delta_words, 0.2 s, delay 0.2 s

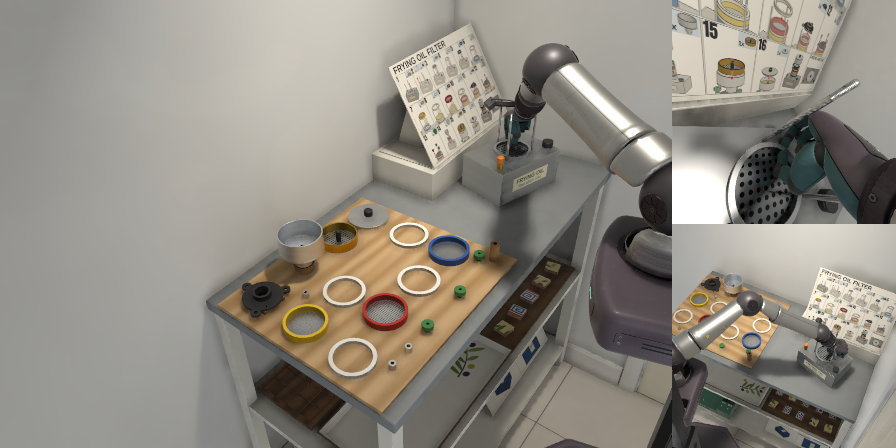R 437 806 1442, 0 100 0, 4 0 100, 0, tips 18 35 106, 20 53 109, 6 45 63, -10 42 56, -22 41 51. Base. Camera 1769, -5 59 81, 100 8 0

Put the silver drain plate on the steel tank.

R right 0 tipaway 0 open 10t499494500i498511499m500498507r500499504l501498505 B500500500
